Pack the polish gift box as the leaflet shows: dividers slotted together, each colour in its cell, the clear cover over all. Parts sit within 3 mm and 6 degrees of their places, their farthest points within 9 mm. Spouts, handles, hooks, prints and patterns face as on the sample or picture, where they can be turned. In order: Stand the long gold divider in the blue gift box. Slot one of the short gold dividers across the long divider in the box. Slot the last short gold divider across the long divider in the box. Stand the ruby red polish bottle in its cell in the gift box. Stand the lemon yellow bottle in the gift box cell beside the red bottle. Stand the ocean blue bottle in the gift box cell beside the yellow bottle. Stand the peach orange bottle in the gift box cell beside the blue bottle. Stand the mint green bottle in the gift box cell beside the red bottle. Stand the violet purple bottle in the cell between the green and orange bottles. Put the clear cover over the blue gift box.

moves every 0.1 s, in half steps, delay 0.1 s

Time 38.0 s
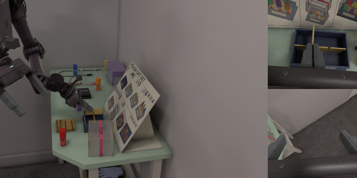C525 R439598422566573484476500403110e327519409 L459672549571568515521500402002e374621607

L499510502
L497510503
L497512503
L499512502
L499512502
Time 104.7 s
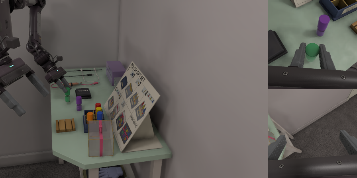C525 R439598423566573484476500403110e327519409 L424665586567570473462500407026e366563657

L521474409500506500500
L533476408498506501500
L546478415498506501500
L560480430500506500500
L574480443500506500500
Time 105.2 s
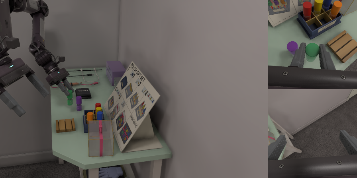C525 R439598423566573484476500403110e327519409 L435659563565570469457500410026e372577653

L582482457500506500500
L583488470500504500500e548524479
L570500477500504500500
L553512482
L528518490
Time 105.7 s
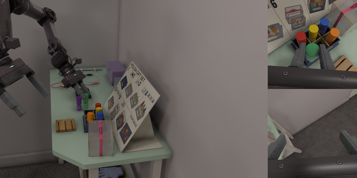C525 R439598423566573484476500403110e327519409 L455657554564570467454500411026e382584648

L510516497
hold
L498502501
hold
hold
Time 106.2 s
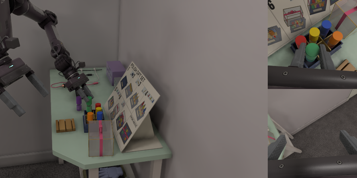C525 R439598423566573484476500403110e327519409 L457660553564570467454500411026e384587645

hold
hold
L497498503
hold
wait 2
L499508502
